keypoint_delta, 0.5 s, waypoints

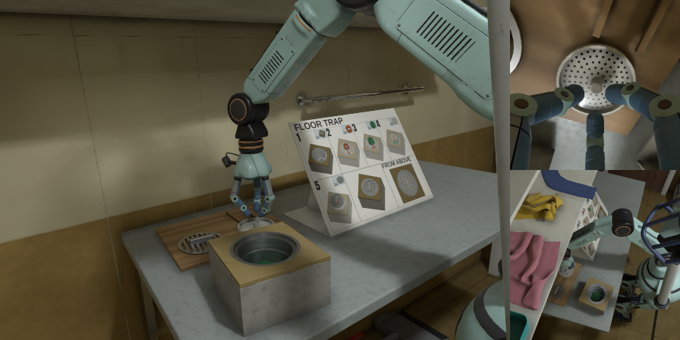R -19 307 780, 0 100 0, 95 0 32, 24, tips 0 -20 146, 17 10 147, -17 10 147. Base. Camera 369, -2 25 97, 100 6 0

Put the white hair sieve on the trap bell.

R500507500504501503496501500i500501500m500500500 B500500500
